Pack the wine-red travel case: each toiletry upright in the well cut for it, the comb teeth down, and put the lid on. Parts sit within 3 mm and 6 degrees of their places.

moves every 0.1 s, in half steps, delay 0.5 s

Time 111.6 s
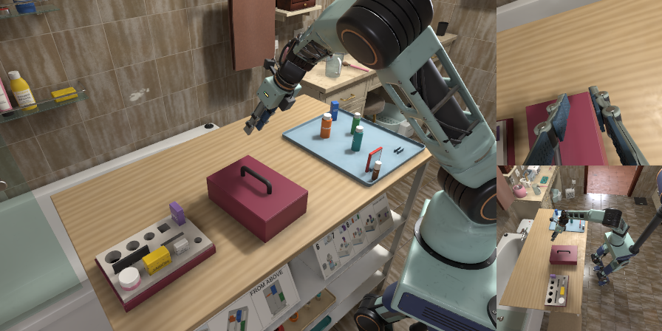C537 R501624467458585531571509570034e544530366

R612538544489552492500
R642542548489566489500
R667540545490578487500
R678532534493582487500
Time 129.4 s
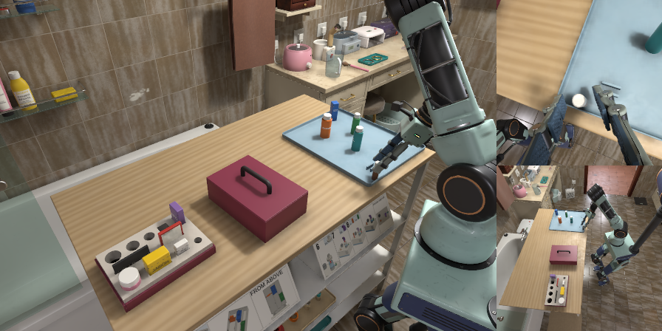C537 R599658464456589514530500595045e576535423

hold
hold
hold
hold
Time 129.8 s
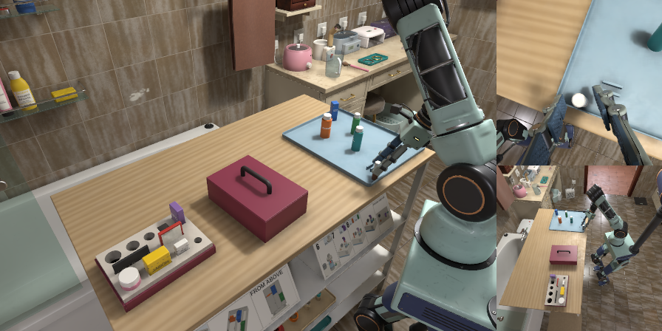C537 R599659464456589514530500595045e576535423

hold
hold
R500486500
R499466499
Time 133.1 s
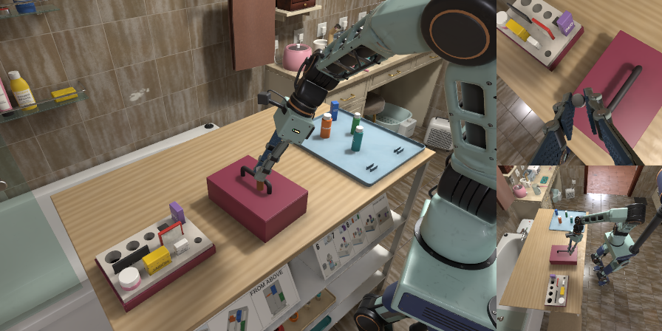C537 R499627412454588496491500600018e558524342

R424554461499494501500
R450562476
R477562492
R494546500
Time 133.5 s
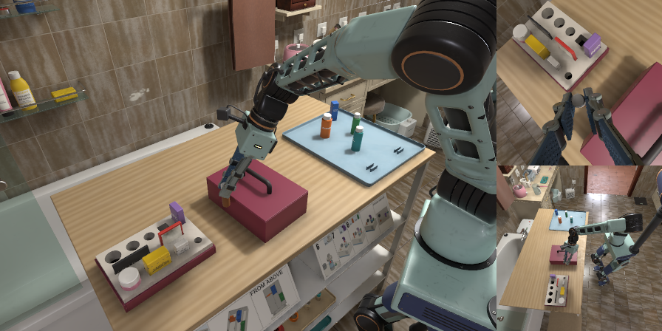C537 R476632400454589492482500598018e549531339

R500528503
R501514501
hold
hold
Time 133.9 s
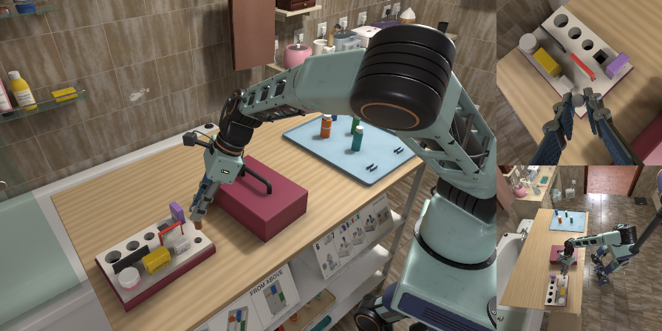C537 R464645394454588490479501598018e540541338

hold
R500500500
R500504497
R500508497
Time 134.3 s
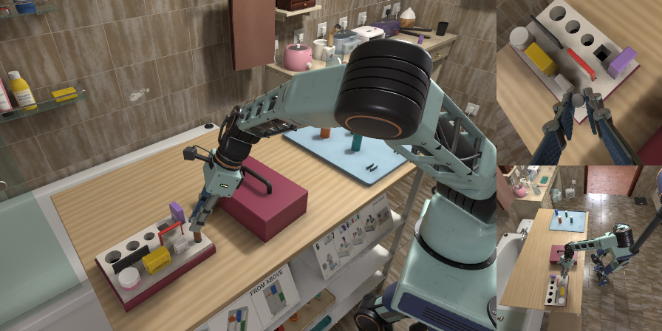C537 R464649394454588490479500598018e538542338

R500510497
R500510500
R500510500
R500512500
R500512500
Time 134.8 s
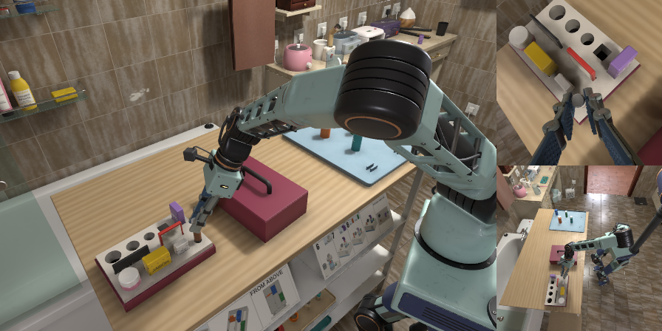C537 R464650394454588490479500598018e538542338

R501510501
R501510501
R500510500
R500512500
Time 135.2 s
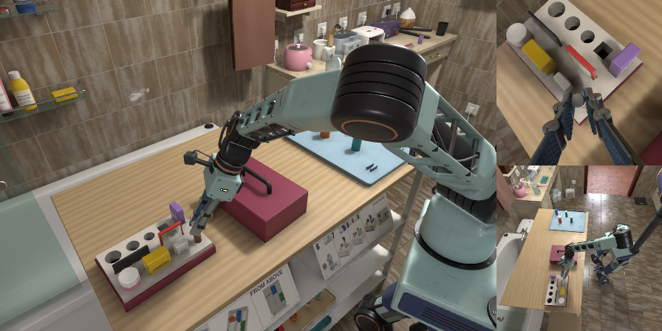C537 R464652394454588490479500598018e537543338

R500512500e494512494
R500510500
R500510500
R500510500
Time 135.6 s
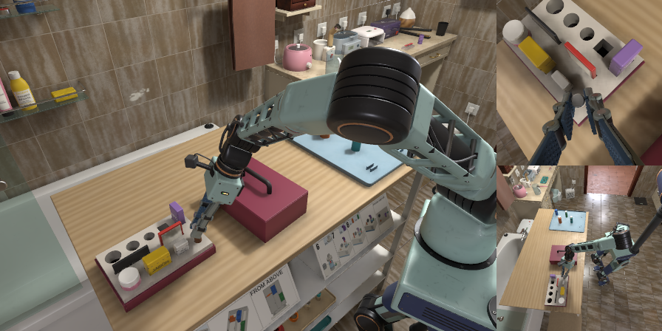C537 R464654394454588490479500598018e536544339

R500512500
R500512500
R500508500
R500500500
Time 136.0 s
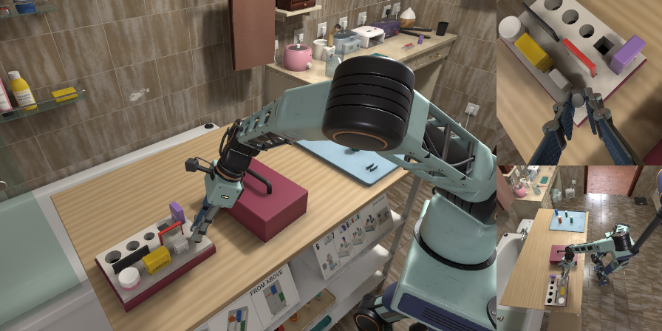C537 R464657394454588490479500598018e535546338

hold
hold
hold
hold
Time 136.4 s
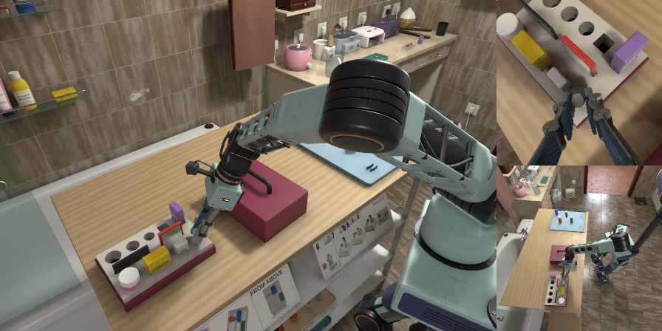C537 R464658394454588490479500598018e534547339

hold
R500500500500500500510
R500500500500500500507
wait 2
R500496500
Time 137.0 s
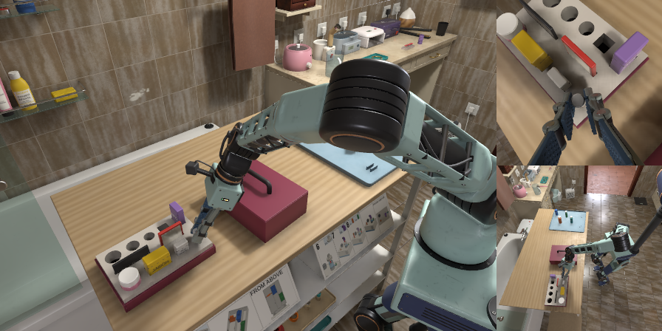C537 R464658394454588490479500598018e534547338

R500484500
R500466500
R501440501
R506424506e535462496
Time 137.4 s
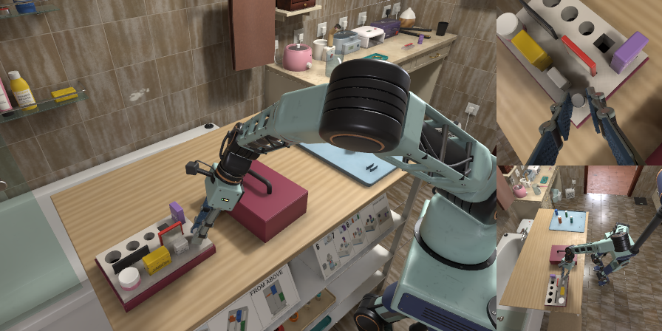C537 R464658394454588490479500598025e534547338

R526430528500502500500e533464504
R547446549500506500500e528464517
R562460568500510500500e524466527
R569472575500512500500e520472531
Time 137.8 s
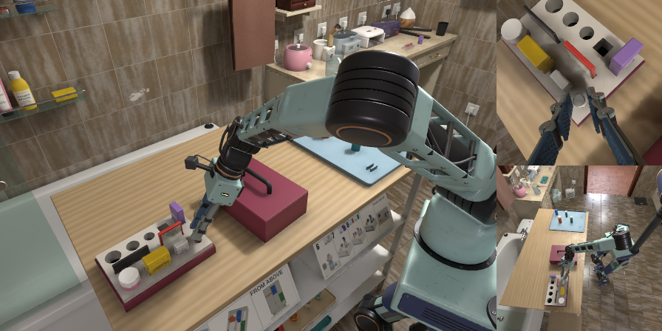C537 R464650394454588490479500598025e538543338

R572480578501518501500e517476528
R574486579501522501500e514480525
R572488578500524500500e510484527
R574490579500524500500e507488530
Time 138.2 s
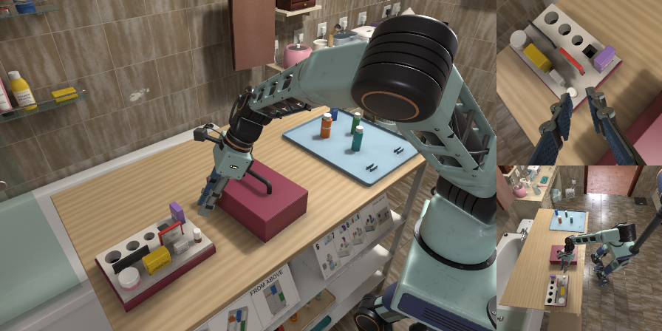C537 R476637406453588493485500599025e544535341

R575492580501524501500e504490533
R575494580503524500528e500494534
R572496578501524499500e497496537
R572496578500524500500e497498540
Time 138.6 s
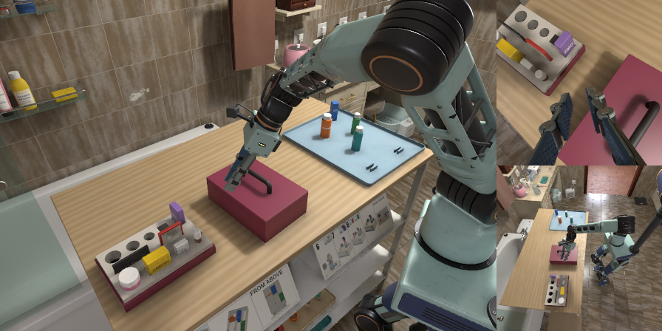C537 R490634421451587500499499600025e548530348

R575496580501524501500e496500544
R572498578501524501500e494502545
R572500578503524500500e493504550
R575500580503524500500e493506552
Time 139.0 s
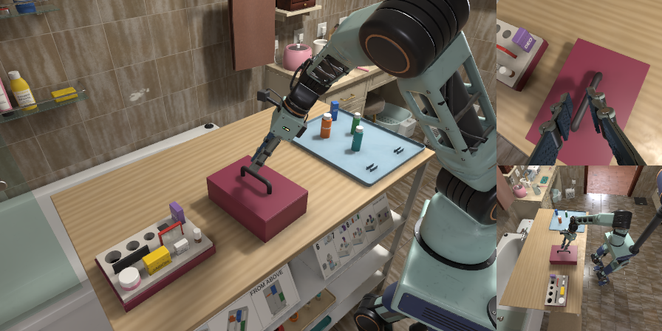C537 R506633438451587509517499599033e548528356

R575500580500524500500e494508557
R572500578500524500500e494512559
R575502578501524501500e494514559
R577500579503526500500e497514562
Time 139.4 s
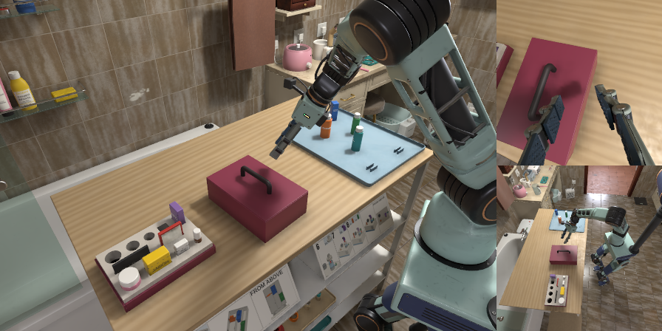C537 R523632455453586518534499594053e547528366

R575502580503526500500e500516562
R574502579501524501500e502520566
R575502578501524501500e504524566
R577502579501524501500e507524566
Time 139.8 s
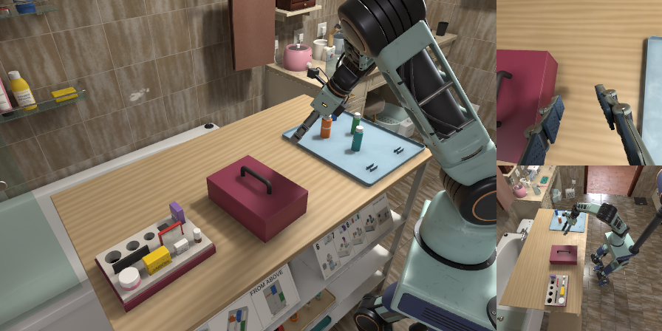C537 R539632472456586526550499586053e546531380

R577504579501526501500e510526566
R574506579503524500500e513528564
R574506579503524500500e516530564
R575506578501524501500e518532564
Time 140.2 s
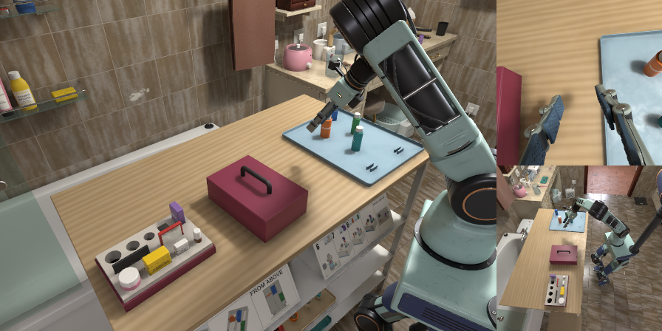C537 R556632490461585535565499576053e547535395

R574508576501524501500
R577512579503522500500
R572514575503518500500
R568516571503514500500
